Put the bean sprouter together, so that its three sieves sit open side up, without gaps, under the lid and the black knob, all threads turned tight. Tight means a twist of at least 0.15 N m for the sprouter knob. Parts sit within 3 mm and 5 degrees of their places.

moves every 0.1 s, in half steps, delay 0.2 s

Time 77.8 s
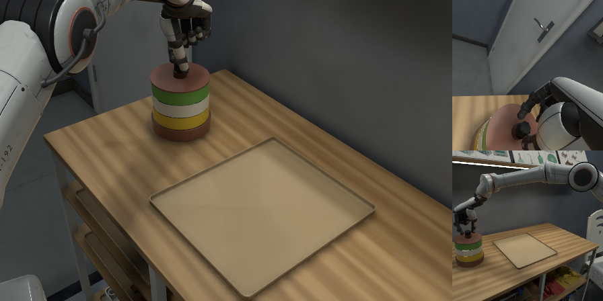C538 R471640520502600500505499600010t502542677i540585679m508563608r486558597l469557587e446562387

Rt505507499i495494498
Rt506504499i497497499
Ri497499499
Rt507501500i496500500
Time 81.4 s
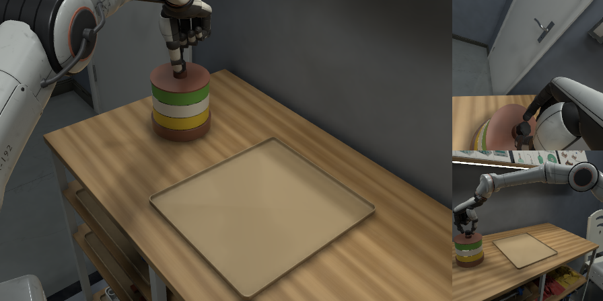C538 R471640520502600500505499600020t516536677i527591678m508563608r486558597l469557587e446561387

Rt491510500i509491500
Rt499508500i501493499
Rt504507500i496493499
Rt505506500i495494499
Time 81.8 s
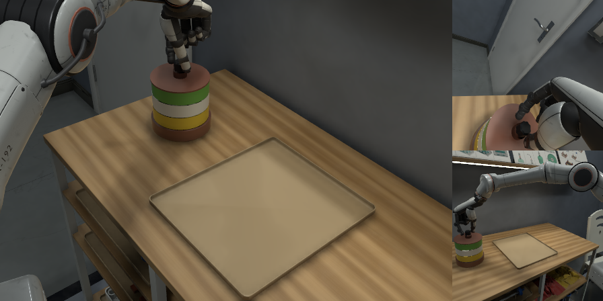C538 R471640520502600500505499600004t501547677i542581678m508563608r486558597l469557587e446562387

Rt505504500i496497500
Rt506503499i497499499
Rt508501499i496501499
Rt509501499i494501499
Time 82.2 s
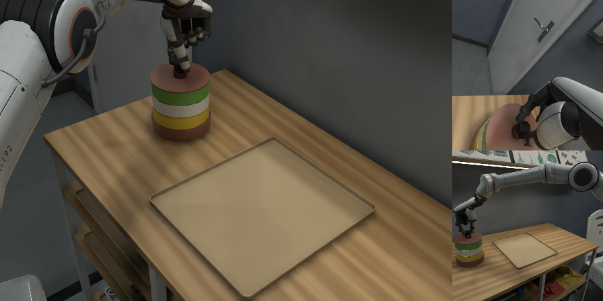C538 R471640520502600500505499600003t503547677i538579678m508563608r486558597l469557587e446561387

Rt511501499i493501499
Rt511502499i492500499
Rt512503499i493499499
Rt511504499i494498499
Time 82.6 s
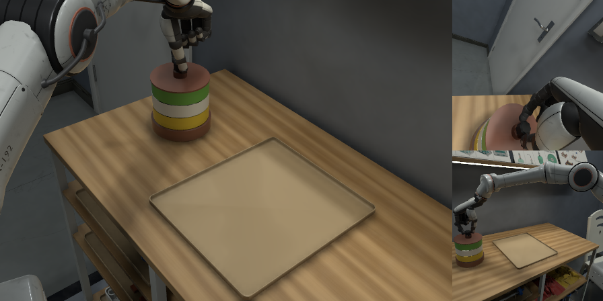C538 R472640520502600500505499600011t512542677i529585678m508563608r486558597l469557587e446562387

Ri496497499
Rt504499500i497502500
Rt503496500i499505500
Rt500496500i501504500
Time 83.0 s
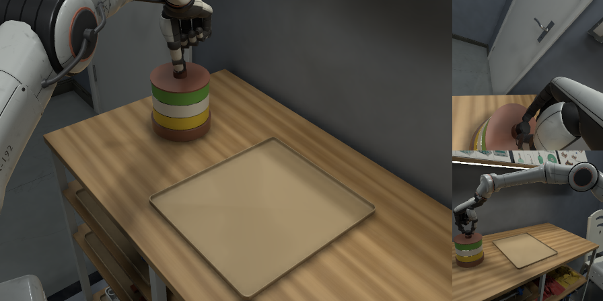C538 R472640520502600501505499600014t519540677i523587679m508563608r486558597l469557587e446562387

Rt492499500i507502500
Rt485504500i514497500
Rt482509500i516493500
Rt488510500i512491500
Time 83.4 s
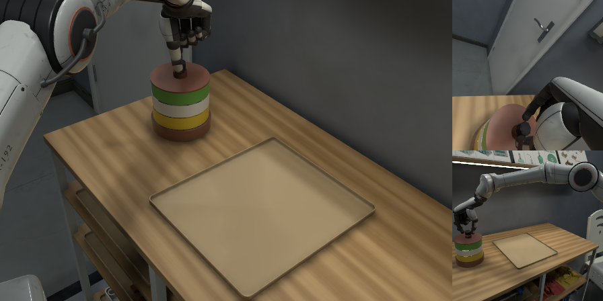C538 R471640520502600500505499600018t512537677i531590679m508563608r486558597l469557587e446562387

Rt496508499i504493499
Rt503507500i498493499
Rt505506500i495494499
Rt505504500
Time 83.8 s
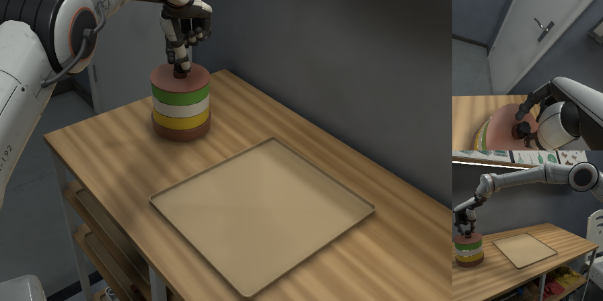C538 R471640520502600500505499600004t501547677i541581678m508563608r486558597l469557587e446562387

Rt505503500i497498500
Rt507502499i497500499
Rt509501500i495501499
Rt510500499i493501498
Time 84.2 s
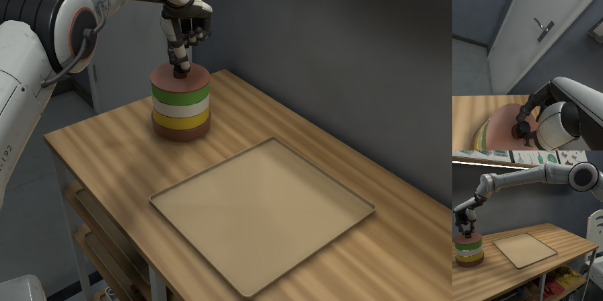C538 R471640520502600500505499600004t504547677i537580679m508563608r486558597l469557587e446561387

Rt511501499i492500499
Rt512502499i492499499
Rt511503499i493498499
R497496497t510504499i495497499
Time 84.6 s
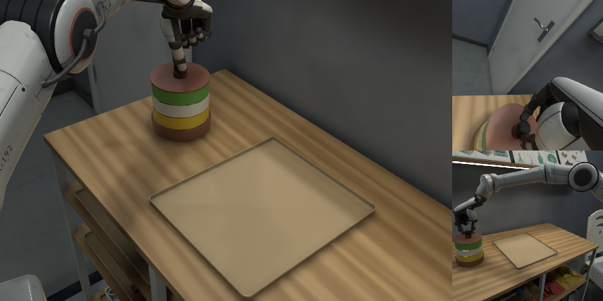C538 R472640520502600500505499600012t513541677i528586678m508563608r486558597l469557587e446562387

Rt506500500i497501500
Rt503497500i499504500
Rt501496500i500505500
Rt496498500i505503500
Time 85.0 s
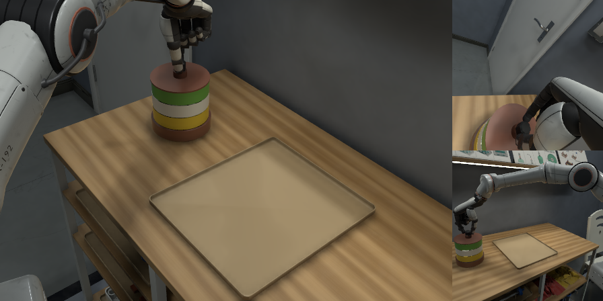C538 R471640520502600501505499600015t520539677i522588679m508563608r486558597l469557587e446562387

R500498497t488501500i512499500
Rt482507500i516494500
Rt484510500i514491500
Rt493509500i507492500
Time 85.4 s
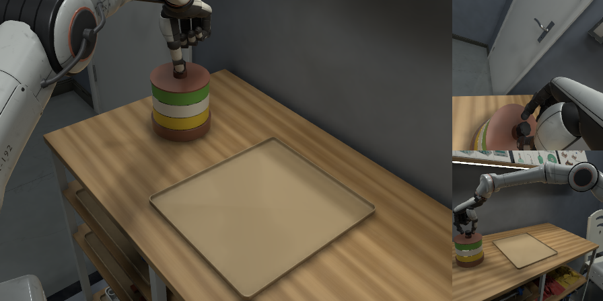C538 R471640520502600500505499600018t512537677i532590679m508563608r486558597l469557587e446562387

Rt501508499i500493499
Rt505507500i496494499
Rt506505500i496495499
Rt505503500i497498500
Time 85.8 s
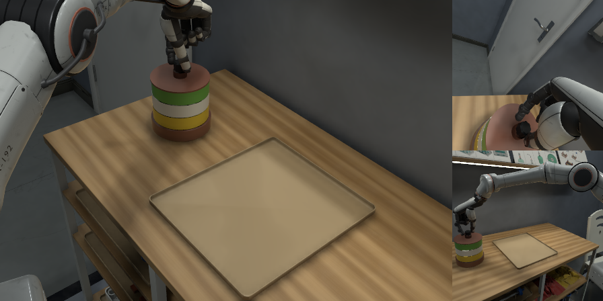C538 R471640520502600500505500600003t502547677i541579678m508563608r486558597l469557587e446562387

Rt506502499i496499499
Rt507501499i495501499
Rt510501500i494501499
Rt511501500i493501499
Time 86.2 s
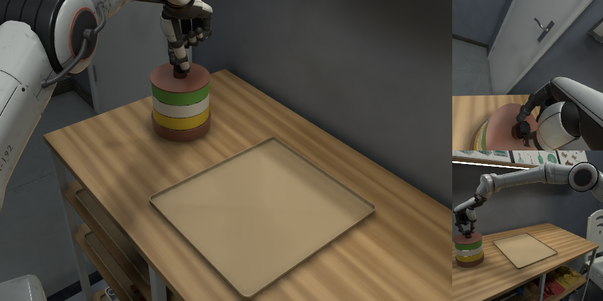C538 R472640520502600500505499600004t504546677i537580678m508563608r486558597l469557587e446562387

Rt512502499i492500499
Rt512503499i493499499
Rt511504499i494497499
Rt507500500i496501500
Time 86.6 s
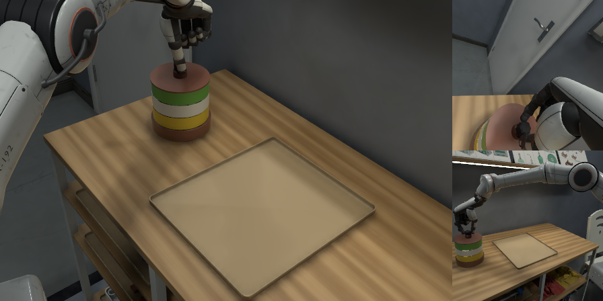C538 R472640520502600500505499600013t513541677i527586679m508563608r486558597l469557587e446562387

Rt504498500i498503500
Rt502496500i499505500
Rt498497500i502504500
Rt491500500i509501500
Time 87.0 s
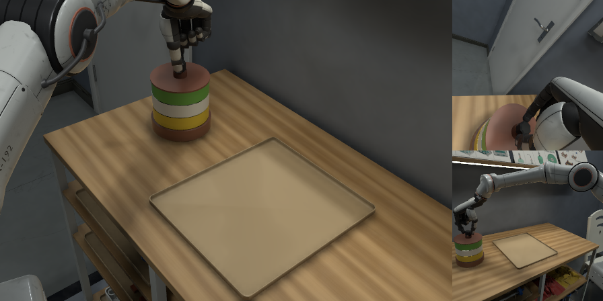C538 R471640520502600500505499600018t521537677i522589679m508563608r486558597l469557587e446562387

Rt484505500i515496500
Rt483509500i516492500
Rt489510499i510491499
Rt497508499i502492499
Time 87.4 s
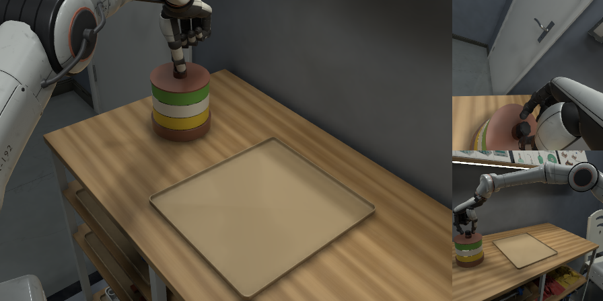C538 R471640520502600500505499600013t505541678i538587679m508563608r486558597l469557587e446562387

Rt503507499i497493499
Rt505507500i495494499
Rt506504500i497497499
Rt506503500i497499500
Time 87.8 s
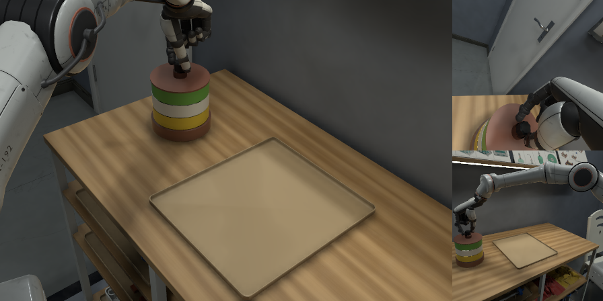C538 R472640520502600500505499600002t502548677i540578678m508563608r486558597l469557587e446562387

Rt507501500i496500500
Rt509501499i495501499
Rt510501499i493501499
Rt511501499i492501499
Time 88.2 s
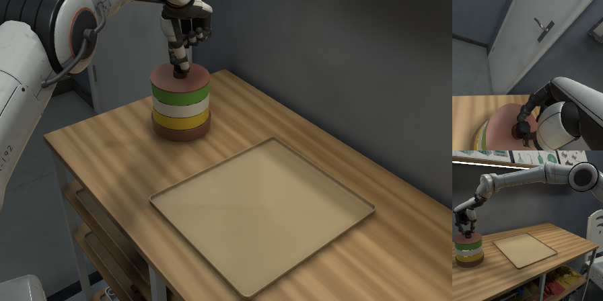C538 R471640520502600500505499600005t505545677i536580679m508563608r486558597l469557587e446562387

Rt512502499i492499499
Rt511504499i493498499
Rt509505499
Rt505499500i497502500
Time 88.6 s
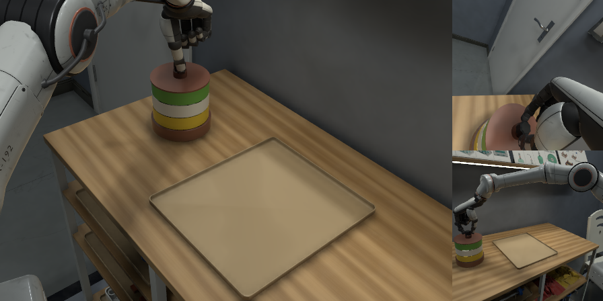C538 R472640520502600500505499600013t516540677i524586679m508563608r486558597l469557587e446562387

Rt503496500i499505500
Rt501496500i500505500
Rt494498500i506503500
Rt486503500i513498500
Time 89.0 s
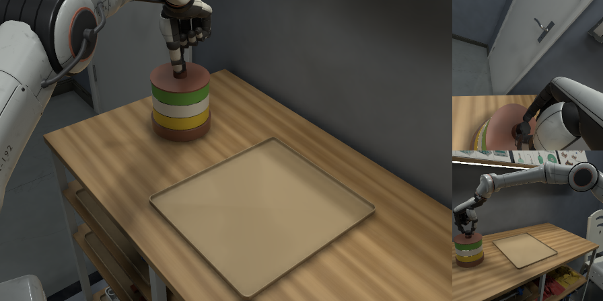C538 R471640520502600501505499600018t521537677i522589678m508563608r486558597l469557587e446562387

Rt482508500i516493500
Rt486510500i514491500
Rt494509499i505492499
Rt502508500i499493499
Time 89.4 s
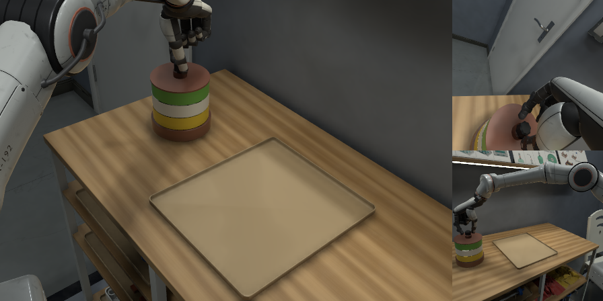C538 R471640520502600500505499600013t504541677i538586679m508563608r486558597l469557587e446562387

Rt505507500i495494499
Rt506504500
hold
Rt507502499i497499499
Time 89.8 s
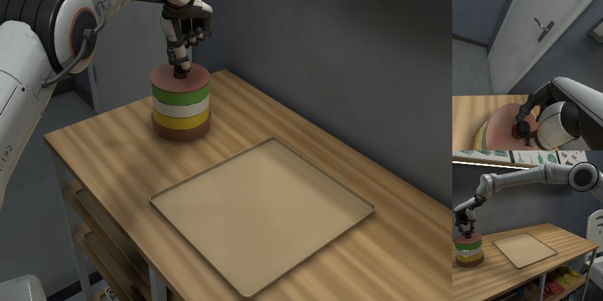C538 R472640520502600500505499600002t502548677i539579678m508563608r486558597l469557587e446562387

Rt508501500i495501499
R497498497t510500500i493501499
Rt511501499i492501499
Rt512502499i492499499
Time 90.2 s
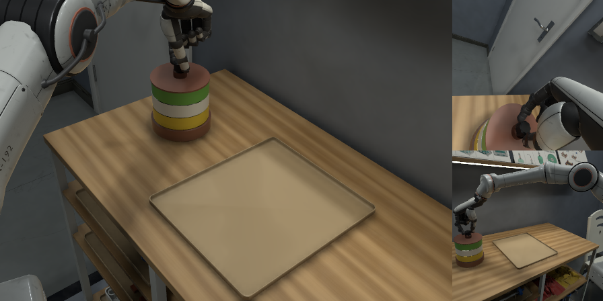C538 R472640520502600500505499600006t506545677i535582678m508563608r486558597l469557587e446562387

Rt512503499i493498499
Rt510504499i494497499
Rt506500500i496501500
Rt504497500i498504500
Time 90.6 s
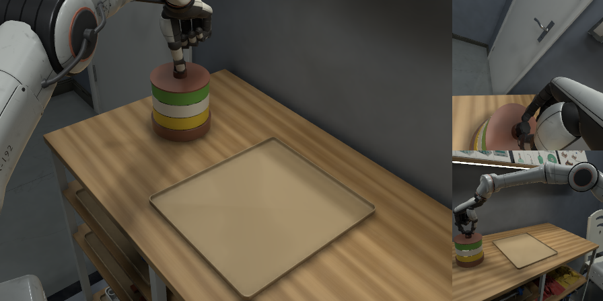C538 R472640520502600500505499600013t516540677i524586679m508563608r486558597l469557587e446562387

Rt503496500i500505500
Rt498497500i504504500
R500498497t489501500i510500500
Rt483506500i516495500
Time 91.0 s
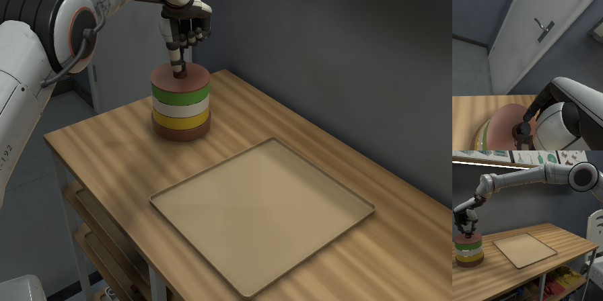C538 R471640520502600500505499600020t521536677i523591679m508563608r486558597l469557587e446561387

Rt483509500i515491500
Rt491509500i509492500
Rt499508499i501493499
Rt504507500i496493499
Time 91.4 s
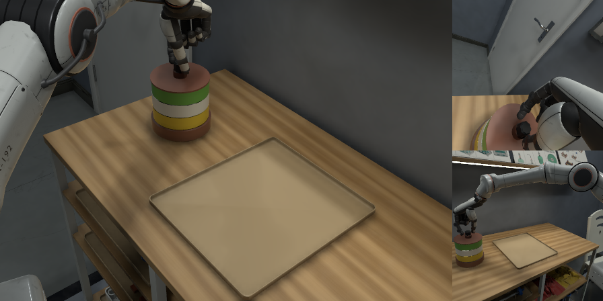C538 R471640520502600500505499600008t501544677i542583679m508563608r486558597l469557587e446562387

Rt505506500i495494499
Rt506504500i497497499
Rt506503499i497499499
Rt508501499i496500499
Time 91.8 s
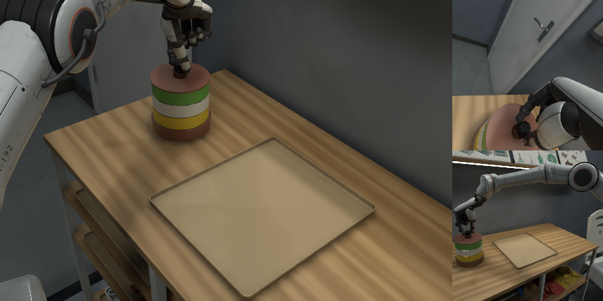C538 R471640520502600500505499600002t502548677i538578678m508563608r486558597l469557587e446562387

Rt509500499i494501499
Rt511501500i493501499
Rt511501500i492500499
Rt512503499i493499499
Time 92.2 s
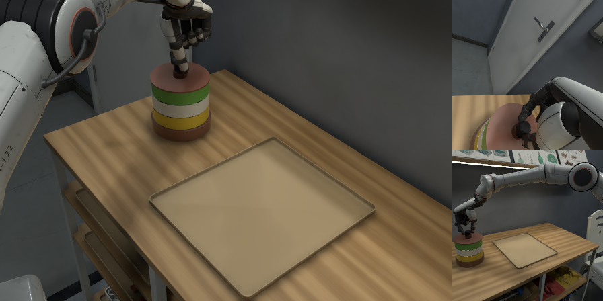C538 R472641520502600500505499600009t509543677i532583678m508563608r486558597l469557587e446562387

Rt511504499i494497499
Rt509505499i496496499
Rt504499500i497502500
Rt503496500i499505500
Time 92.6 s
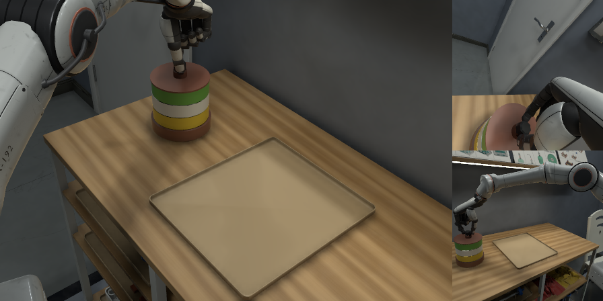C538 R472641520502600500505499600014t518540677i524587679m508563608r486558597l469557587e446562387

Rt500496500i501505500
Rt493499500i507502500
Rt485504500i514497500
Rt482509500i516492500
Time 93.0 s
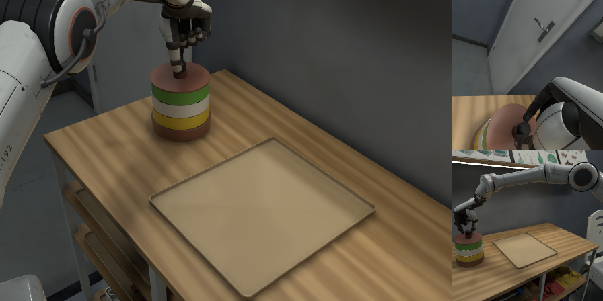C538 R471640520502600501505499600020t518536677i525591679m508563608r486558597l469557587e446562387

Rt488510499i512491499
Rt496508499i504492499
Rt502507499i498494499
Rt505507500i496494499
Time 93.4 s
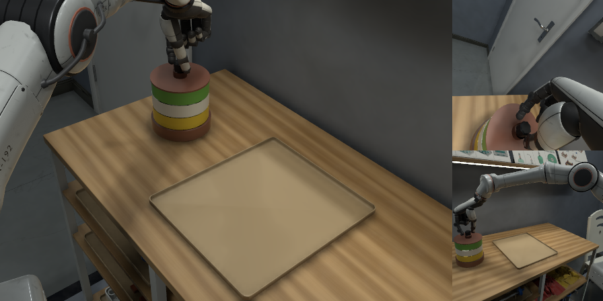C538 R471640520502600500505499600005t501546677i542581678m508563608r486558597l469557587e446562387

Rt505505500
Rt505503500i497499500
Rt507502500i496500500
Rt508501499i494501499
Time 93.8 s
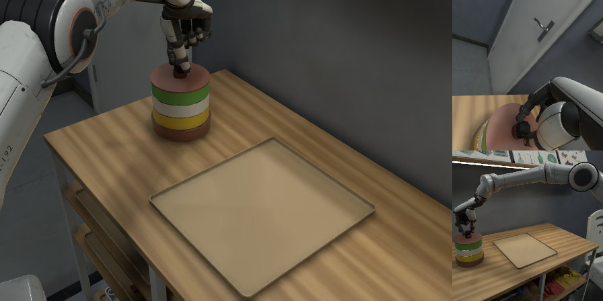C538 R472640520502600500505499600002t503548677i539578678m508563608r486558597l469557587e446562387

Rt510501499i493501499
Rt511501499i492501499
Rt512502499i492500499
Rt511503499i493498499
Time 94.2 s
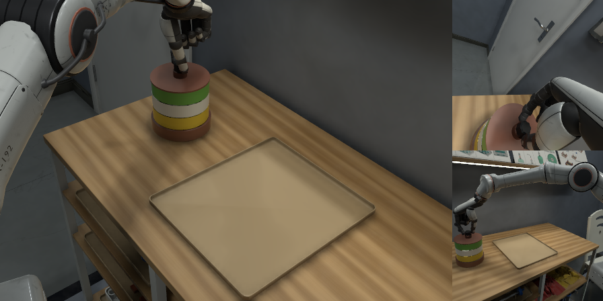C538 R471641520502600500505499600009t509543677i532583678m508563608r486558597l469557587e446562387

Rt509505499i495497499
Rt505500500i497501500
Rt503497500i499504500
Rt502496500i500505500
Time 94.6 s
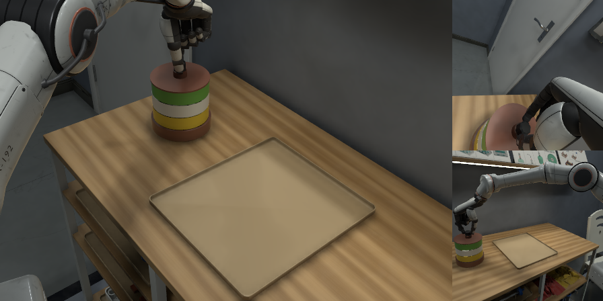C538 R472641520502600500505499600014t519540677i522587678m508563608r486558597l469557587e446562387

Rt496498500i505503500
Rt488502500i512500500
Rt482507500i516494500
Rt484509500i514491500
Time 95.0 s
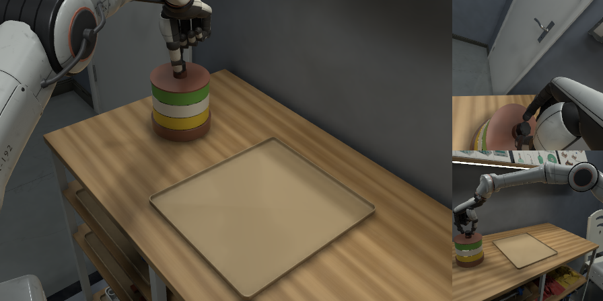C538 R471640520502600500505499600019t515537677i529591679m508563608r486558597l469557587e446562387

Rt493509500i507492500
Rt501508500i500493499
Rt505507500i496493499
Rt506505500i496495499
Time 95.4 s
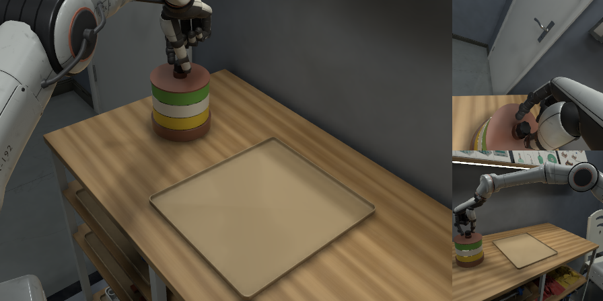C538 R471640520502600500505499600004t501547677i541581678m508563608r486558597l469557587e446562387

Rt506503499i497498499
Rt506502499i496499499
Rt507501499i495500499
Rt509501500i494501499
